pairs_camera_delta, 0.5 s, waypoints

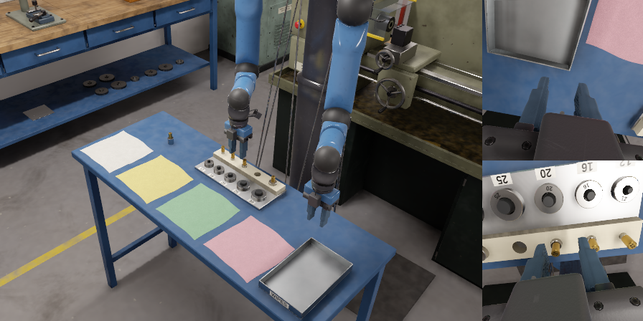R -12 -31 1788, -2 80 59, -76 -40 52, 40. L 232 176 1470, -3 81 59, -75 -40 52, 36. Base. Camera 1141, 3 -80 -59

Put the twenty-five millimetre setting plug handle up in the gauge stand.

R: position x=-158 y=-70 z=+88 rotation rx=+0.2 ry=-0.2 rz=+0.3 | L: position x=+0 y=+0 z=+0 rotation rx=+0.0 ry=-0.1 rz=+0.0 | base forward=+0 left=+0 turn_left=+0.0
